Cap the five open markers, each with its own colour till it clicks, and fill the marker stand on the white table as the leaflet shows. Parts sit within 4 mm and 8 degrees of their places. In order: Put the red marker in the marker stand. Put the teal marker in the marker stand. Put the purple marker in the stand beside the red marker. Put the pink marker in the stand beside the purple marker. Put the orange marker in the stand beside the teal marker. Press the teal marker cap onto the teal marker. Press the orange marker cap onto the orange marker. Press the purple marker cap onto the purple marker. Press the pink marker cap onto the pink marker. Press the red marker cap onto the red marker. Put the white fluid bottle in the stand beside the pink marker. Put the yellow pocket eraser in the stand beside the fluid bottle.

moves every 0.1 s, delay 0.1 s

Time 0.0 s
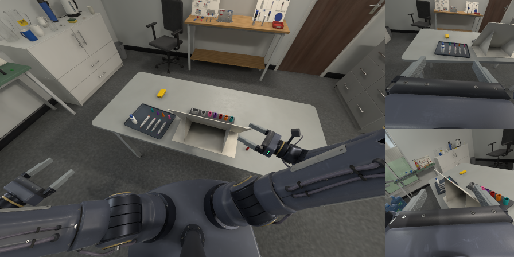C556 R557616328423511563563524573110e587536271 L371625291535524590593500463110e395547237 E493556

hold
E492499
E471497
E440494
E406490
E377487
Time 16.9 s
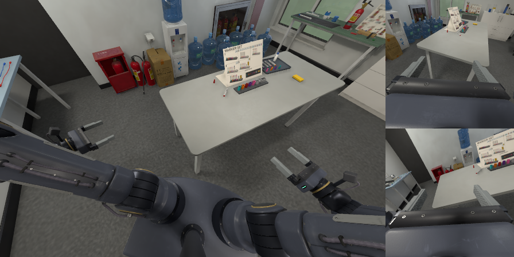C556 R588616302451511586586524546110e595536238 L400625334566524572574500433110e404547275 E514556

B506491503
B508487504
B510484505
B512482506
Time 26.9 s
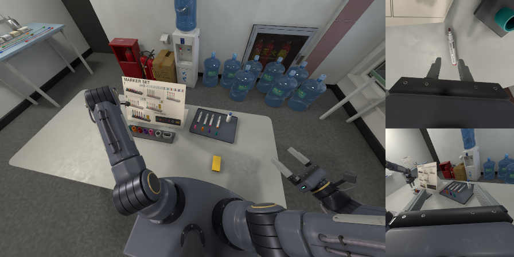C556 R588616302451511586586524546110e595536238 L364677386467594491526500403039e420580335 E514556

L500521496
L500518496
L501514496
L501508497
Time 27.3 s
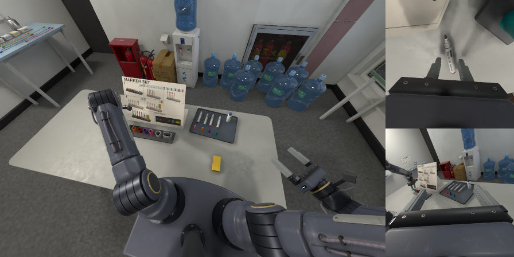C556 R588616302451511586586524546110e595536238 L364685385467594491525500403039e419585336 E514556

hold
hold
L500499499501500500461
hold
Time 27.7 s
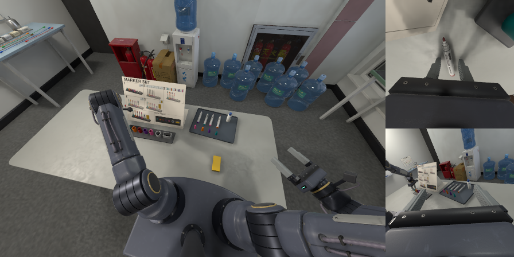C556 R588616302451511586586524546110e595536238 L364686384467594491525500403039e419586336 E514556

L500499499500500500500
hold
hold
hold
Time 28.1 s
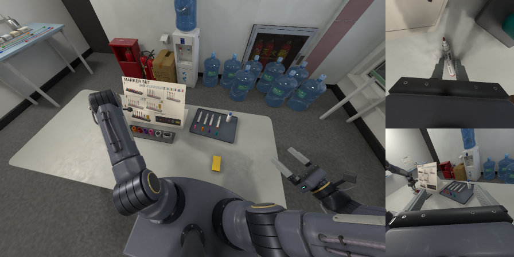C556 R588616302451511586586524546110e595536238 L364686384467594491525500403018e419586336 E514556

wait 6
L501498499
hold
hold
L500499499
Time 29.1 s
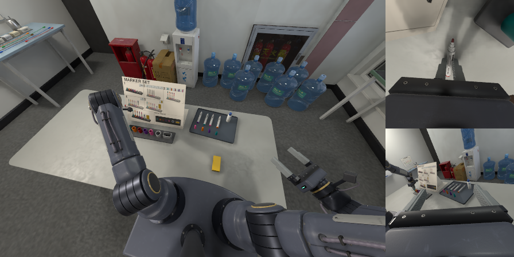C556 R588616302451511586586524546110e595536238 L364686384467594491525500403014e419585336 E514556

hold
L500497499
L500487499
L502475498502499499500
L509465494507495495500e495465482
L516462489511491491500
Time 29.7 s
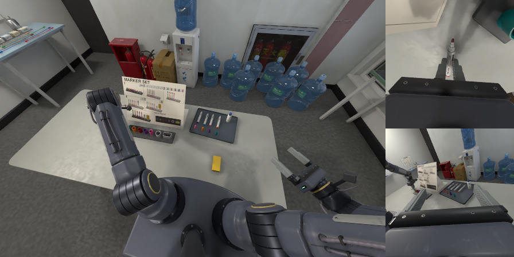C556 R588616302451511586586524546110e595536237 L365681384467594492525501403014e420581335 E514556

L519464485514488488500
L521470483516487487500
L521473482517486486500
L521473482517487486500
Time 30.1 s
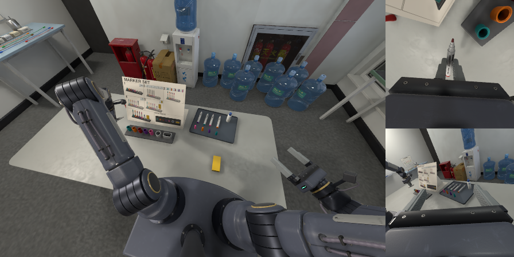C556 R588616302451511586586524546110e595536238 L372667379482598507541514410014e417563322 E514556

L520473481518486486500
L520476482518486486500
L520477484518486486500
L520479485517487486500
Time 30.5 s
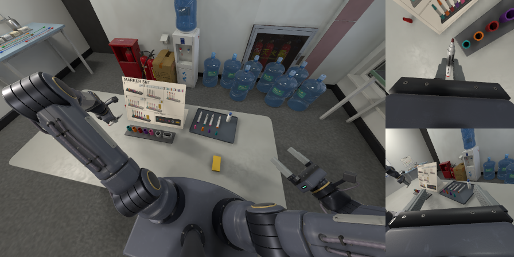C556 R588616302451511586586524546110e595536238 L381657372497595530562526426014e414549304 E514556

L520482487517488486500
L521484488518487486500
L520486490517487486500
L520488491517487486500
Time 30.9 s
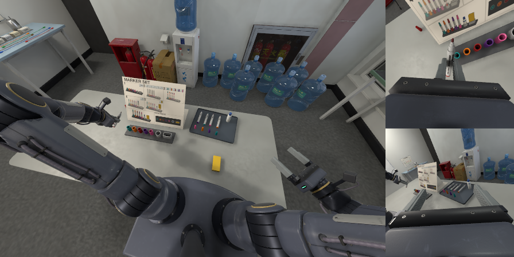C556 R588616302451511586586524546110e595536238 L389649367506584554580528446014e413543288 E514556

L519491493516487487500e490501473
L519493494516488488500
L520494495516488488500
L519495496516488488500
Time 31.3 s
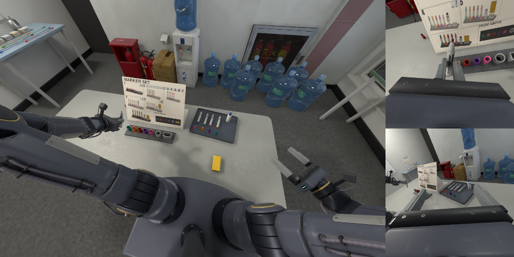C556 R588616302451511586586524546110e595536238 L398645363509568573592522469014e409542277 E514556

L519497496516488487500
L520499495517487487500
L518508495516487488500
L515525495513489491500
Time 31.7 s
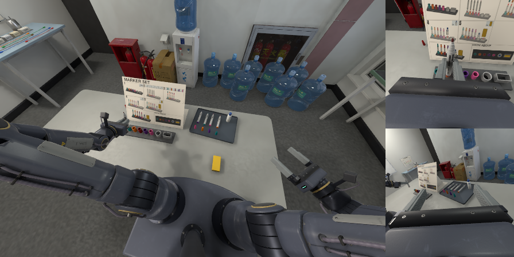C556 R588616302451511586586524546110e595536238 L407644362505547588599509490014e404546275 E514556

L510535496509493494500
L505534498504496497500
L501521499501499499500e482529504
L501510499
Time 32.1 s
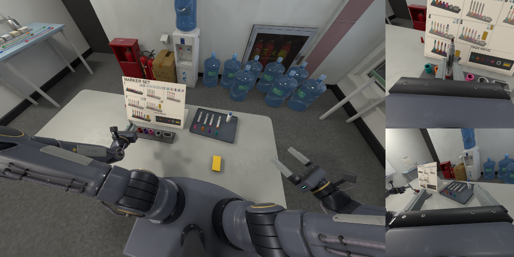C556 R588616302451511586586524546110e595536238 L411656360498534594600500502014e388566280 E514556

hold
hold
hold
L500499508
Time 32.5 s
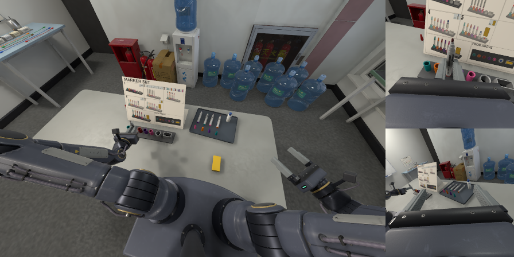C556 R588616302451511586586524546110e595536238 L411658360498534594600500502014e386569280 E514556

L500499516
L500501518
L500502515
L500504510
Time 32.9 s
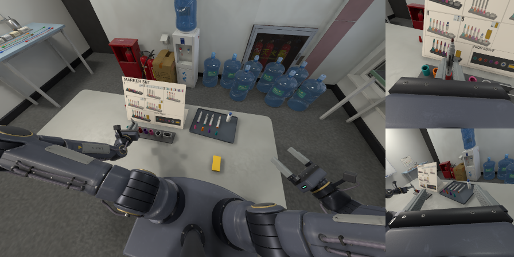C556 R588616302451511586586524546110e595536238 L411659366498534594600500502014e386570283 E514556

L500505505
L500506501
L500507500
L500508500
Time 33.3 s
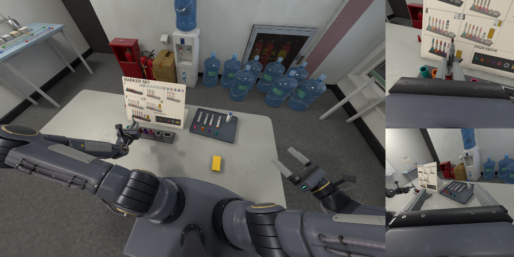C556 R588616302451511586586524546110e595536238 L411661369498534594600500502014e385573286 E514556

L501509499
L501506499
hold
hold
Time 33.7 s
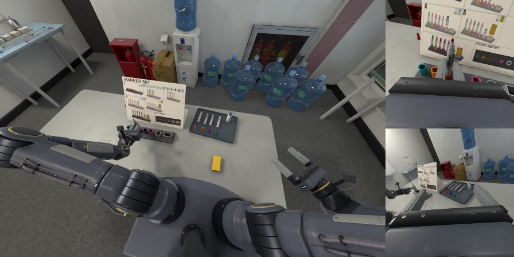C556 R588616302451511586586524546110e595536238 L411664369498534594600500502014e384577287 E514556

hold
L500505499
L500510499
L500513499e493517500
L500512499
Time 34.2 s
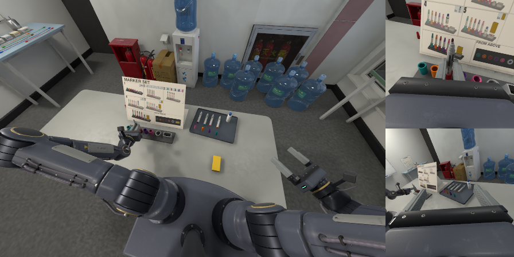C556 R588616302451511586586524546110e595536238 L411667369498534594600500502014e383579288 E514556

L500510499
L500507499500500500512
hold
hold
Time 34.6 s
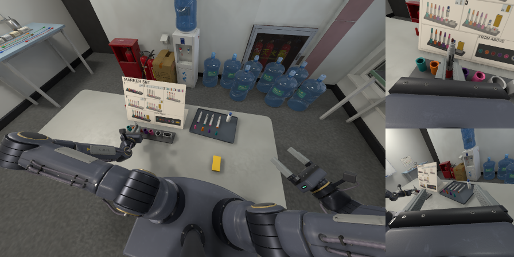C556 R588616302451511586586524546110e595536238 L411671369498534594600500502014e381584288 E514556

hold
hold
hold
L500500500
hold
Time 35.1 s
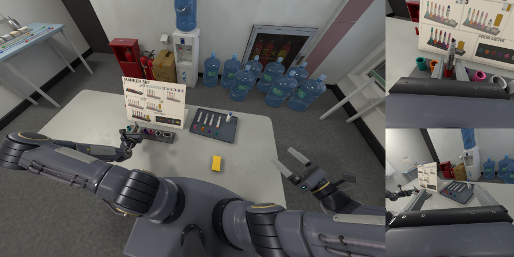C556 R588616302451511586586524546110e596536238 L411671368498534594600500502026e381584288 E514556

hold
hold
L500490493
L501479487
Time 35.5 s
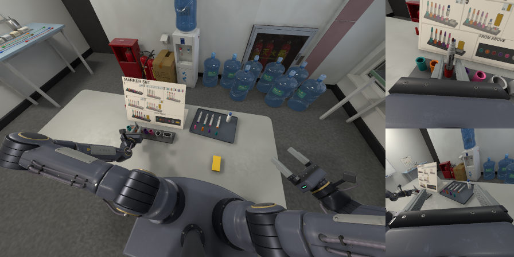C556 R588616302451511586586524546110e596536238 L411671368498534594600500502026e381585288 E514556

L501470481
L500468479501500500513
L500471481
L500478486500500500500
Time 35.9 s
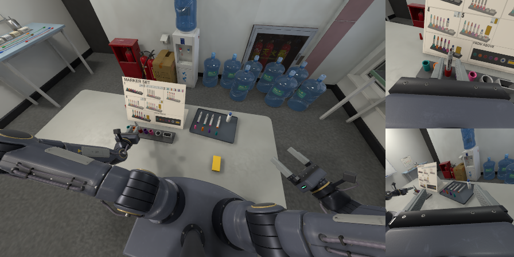C556 R588616302451511586586524546110e595536238 L411659361498534594600500502026e385572282 E514556

L501488492
hold
hold
L500499500
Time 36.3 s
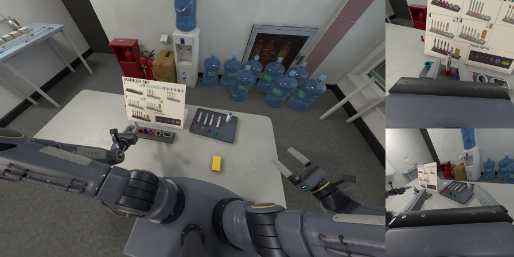C556 R588616302451511586586524546110e595536238 L412655358498534594600500502039e388565279 E514556

hold
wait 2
L501500500
L504501502499501499500
L511504506498504497500
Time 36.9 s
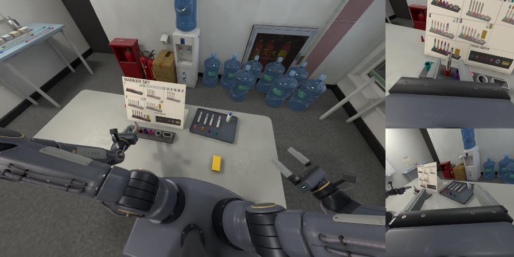C556 R588616302451511586586524546110e595536238 L412655358498534594600500502039e388565279 E514556

L520506510496506494500
L530509513494508492500
L539510515492511491500
L547512516490513489500
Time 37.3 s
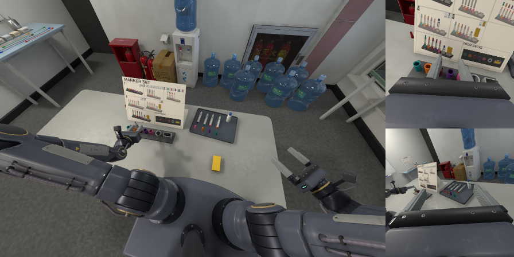C556 R588616302451511586586524546110e595536238 L419658362508539592600492494039e388566283 E514556

L554512514487515488500
L558512512485515489500
L563512508482516490500e513502532
L568512504480517492500
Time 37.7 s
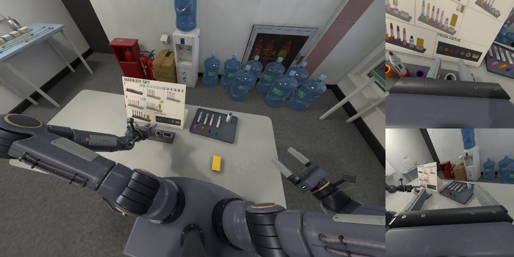C556 R588616302451511586586524546110e595536238 L441663369533550580594474478039e390568292 E514556

L568510498478516495500
L567508492477515498500
L565505487476514501500
L561503483476513504500e529500535
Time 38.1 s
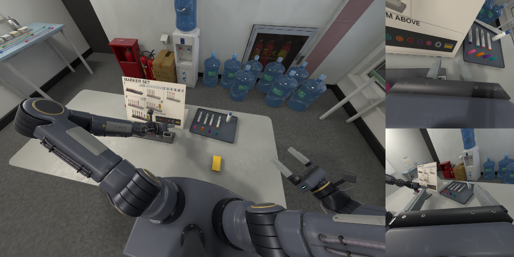C556 R588616302451511586586524546110e595536238 L469668369554567551584457468039e397569307 E514556

L554500479478511508500e530500532
L546497477480509512500e533499529
L542494476482508515500e537497528
L536491476485506516500e538496524
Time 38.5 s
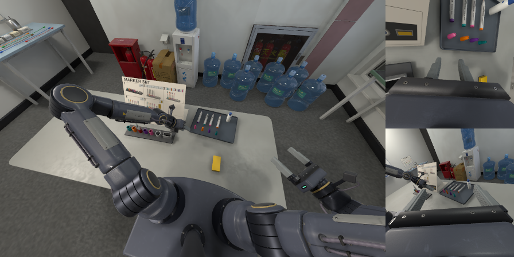C556 R588616302451511586586524546110e595536238 L493668362552584518584455469039e410569321 E514556

L529489477488504517500e538495520
L524487478491503518500e538495517
L521485480494502518500e537495514
L516485483496501516500e533495510
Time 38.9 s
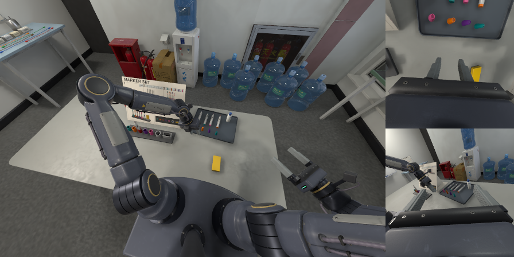C556 R588616302451511586586524546110e595536238 L506664352530595498591471470039e426566330 E514556

L513485484498500515500e531496508
L510485486499500513500e527497506
L508487489500500511500e523497504
L506490491501499509500e519497502
